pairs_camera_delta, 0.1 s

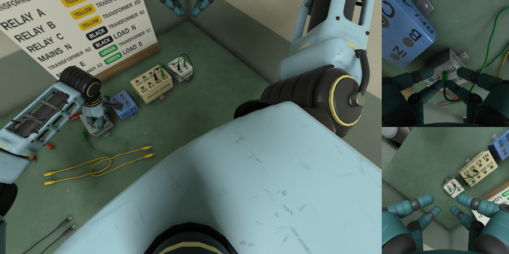R -9 -332 424, 1 38 93, -100 -4 2, 33, tips 19 -24 109, 19 24 109, -19 17 131, -19 -17 131. L -363 -43 582, -31 34 89, 1 93 -36, 32, tips 19 24 109, 19 -24 109, -19 -9 128, -19 8 127. Base. Head -40 68. Camera 596, 0 -38 -92

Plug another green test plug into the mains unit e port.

R: position x=-2 y=-1 z=+1 rotation rx=-0.1 ry=+0.1 rz=+0.0 index index_x=+0 index_y=+0 index_z=+0 middle middle_x=+0 middle_y=+0 middle_z=+0 ring ring_x=+0 ring_y=+1 ring_z=-1 | L: position x=+1 y=+4 z=+9 rotation rx=-0.5 ry=+1.2 rz=-0.5 grip=-1 thumb thumb_x=+0 thumb_y=+0 thumb_z=+0 index index_x=+0 index_y=+0 index_z=+0 middle middle_x=+0 middle_y=+16 middle_z=-6 ring ring_x=+0 ring_y=-15 ring_z=-6 | base forward=+0 left=+0 turn_left=+0.0
